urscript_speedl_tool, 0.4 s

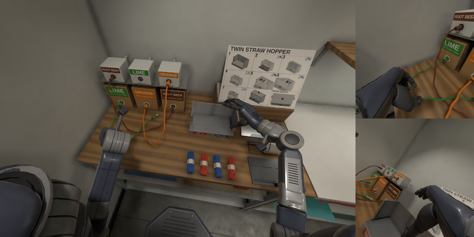R 233 471 407, -50 67 55, -34 -74 58, 96, tips 15 -12 123, 21 106 124, 4 106 125, -13 107 122, -28 104 102. L -267 530 342, 12 87 49, 97 0 -23, 14, tips 15 -26 124, 15 -67 125, 7 -44 74, -10 -40 66, -21 -39 59. Base. Camera 675, 0 77 64, 100 0 0

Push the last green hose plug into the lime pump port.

speedl(in_tool([0.000, 0.000, 0.000, 0.00, 0.00, 0.00]), a=5) # right
rq_move(0) # right
set_thumb([0.000, 0.000, 0.000]) # right
set_index([0.000, 0.000, 0.000]) # right
set_middle([0.000, 0.000, 0.000]) # right
set_ring([0.000, 0.000, 0.000]) # right
set_little([0.000, 0.000, 0.000]) # right
speedl(in_tool([0.007, -0.001, 0.063, -0.09, -0.05, 0.18]), a=5) # left
rq_move(240) # left
set_thumb([0.000, -0.014, -0.001]) # left
set_index([0.000, 0.013, 0.000]) # left
set_middle([0.000, 0.000, 0.000]) # left
set_ring([0.000, 0.000, 0.000]) # left
set_little([0.000, 0.000, 0.000]) # left
set_base([0.000, 0.000, 0.000])
